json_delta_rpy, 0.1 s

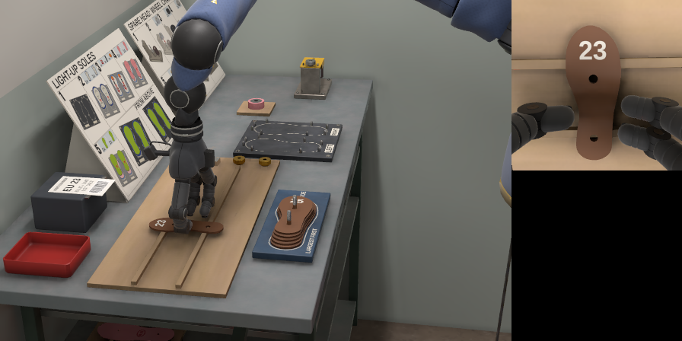R 782 -182 28, 1 0 -100, -41 -91 0, 43, tips 0 -33 159, 15 32 161, -15 32 161. Camera 869 1296 789, -13 -90 -41, -99 16 -3

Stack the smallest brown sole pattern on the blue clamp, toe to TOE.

{"arm": {"position": {"x": -0.4, "y": 0.5, "z": -2.0}, "grip": 0.27, "thumb": {"thumb_x": 0.0, "thumb_y": -1.7, "thumb_z": 0.3}}}
